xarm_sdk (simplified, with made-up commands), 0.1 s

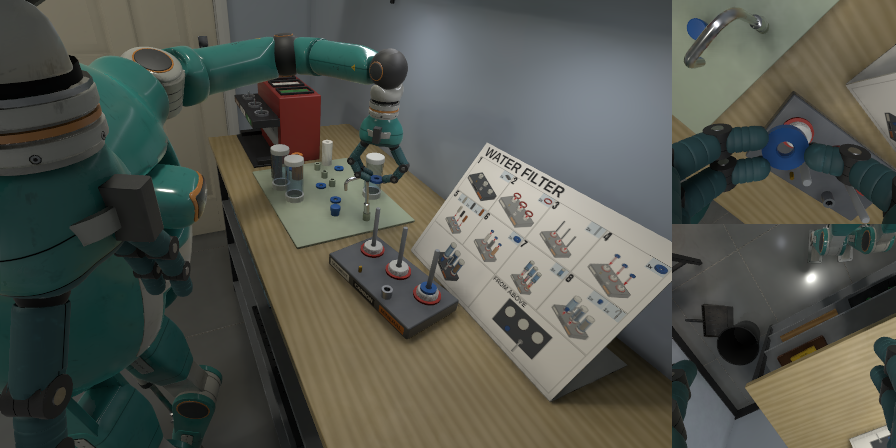R 260 -320 350, 0 0 -100, 0 100 0, 126, tips 0 -75 146, 12 74 147, -12 74 147. L 476 285 180, 0 -1 -100, 95 -32 0, 22, tips 0 22 130, 12 -18 131, -12 -16 131. Base. Camera 398 -478 571, -1 83 -56, 100 4 5
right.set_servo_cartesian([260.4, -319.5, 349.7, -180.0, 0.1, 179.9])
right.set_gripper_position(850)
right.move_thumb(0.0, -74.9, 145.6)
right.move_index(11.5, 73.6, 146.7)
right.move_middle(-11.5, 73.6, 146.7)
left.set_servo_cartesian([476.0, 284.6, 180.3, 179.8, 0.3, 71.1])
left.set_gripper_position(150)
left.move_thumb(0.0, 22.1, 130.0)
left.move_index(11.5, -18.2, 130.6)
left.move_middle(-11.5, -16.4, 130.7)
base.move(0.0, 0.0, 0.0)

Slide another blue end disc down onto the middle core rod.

right.set_servo_cartesian([260.3, -319.5, 349.7, -180.0, 0.1, 179.9])
left.set_servo_cartesian([495.2, 224.6, 178.3, 179.8, 0.3, 72.1])
left.set_gripper_position(51)
left.move_thumb(0.0, 16.1, 127.5)
left.move_index(11.5, -13.5, 128.6)
left.move_middle(-11.5, -11.5, 128.6)
